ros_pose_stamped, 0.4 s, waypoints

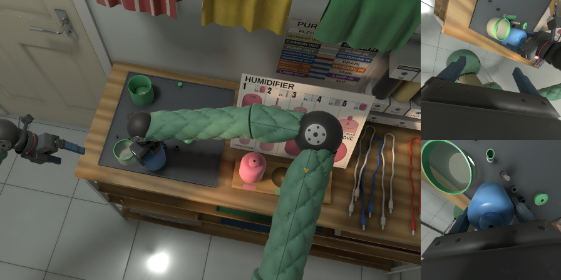R 649 44 83, 0 0 -100, 70 -71 0, 85. L 604 277 217, -1 -58 -82, 0 -82 58, 104. Base. Camera 147 -117 1330, 39 -3 -92, -8 -100 0
right_pose: {position: {x: 0.6488, y: 0.0437, z: 0.0829}, orientation: {x: 0.926, y: 0.379, z: -0.001, w: 0.001}}
right_gripper: {position: 0.0847}
left_pose: {position: {x: 0.6044, y: 0.2771, z: 0.2170}, orientation: {x: 0.953, y: -0.002, z: -0.002, w: 0.303}}
left_gripper: {position: 0.1044}
base: {forward: 0.0000, left: 0.0000, turn_left: 0.000}

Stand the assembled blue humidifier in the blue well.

right_pose: {position: {x: 0.6502, y: 0.0406, z: 0.1013}, orientation: {x: 0.926, y: 0.377, z: -0.002, w: 0.001}}
right_gripper: {position: 0.0747}
left_pose: {position: {x: 0.6046, y: 0.2771, z: 0.2169}, orientation: {x: 0.953, y: -0.002, z: -0.002, w: 0.303}}
